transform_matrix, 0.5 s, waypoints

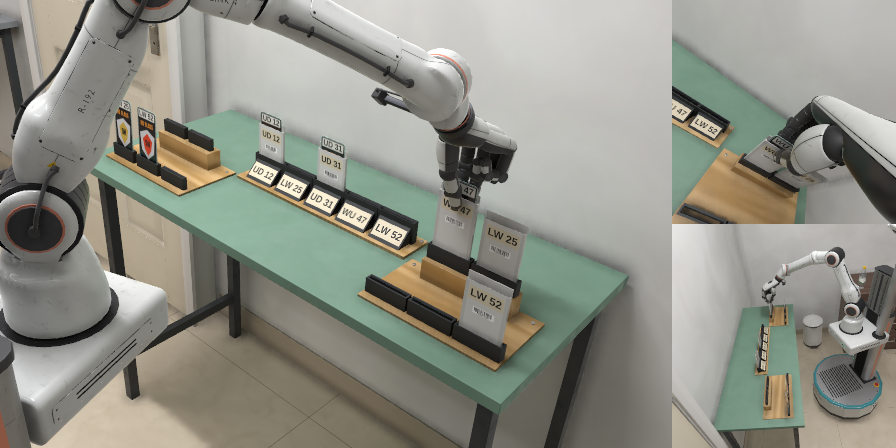R 533 -484 194, 7 -3 -100, 94 -32 8, 0, tips 22 57 176, 33 77 178, 12 77 178, -14 58 83, -29 54 77. Base. Camera -580 -690 770, 81 32 -50, 39 -92 5
matrix: 0.322 0.944 0.074 0.533 0.947 -0.321 -0.028 -0.484 -0.003 0.079 -0.997 0.194; gripper: 0.000; thumb: 0.022 0.057 0.176; index: 0.033 0.077 0.178; middle: 0.012 0.077 0.178; ring: -0.014 0.058 0.083; little: -0.029 0.054 0.077
base: 0.000 0.000 0.000

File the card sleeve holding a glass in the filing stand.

matrix: 0.323 0.944 0.073 0.533 0.947 -0.321 -0.027 -0.485 -0.002 0.077 -0.997 0.227; thumb: 0.026 0.096 0.158; index: 0.029 0.058 0.170; middle: 0.007 0.057 0.167; ring: -0.014 0.059 0.082; little: -0.028 0.054 0.077
